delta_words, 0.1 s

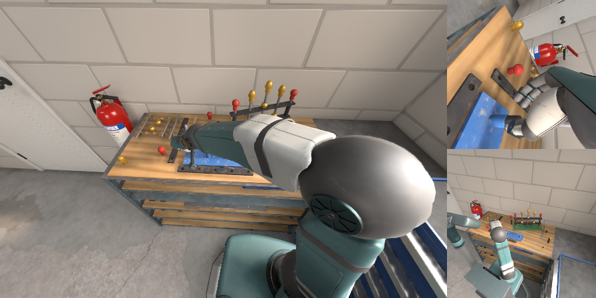R -159 493 426, 12 90 42, -94 -3 34, 33, tips 15 22 124, 24 71 125, 6 71 125. Base. Head 13 49. Camera 595, 0 75 66, 100 0 0

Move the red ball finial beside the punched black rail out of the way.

R up 7 tipaway 0 open 7t500494500i500507500m500507500
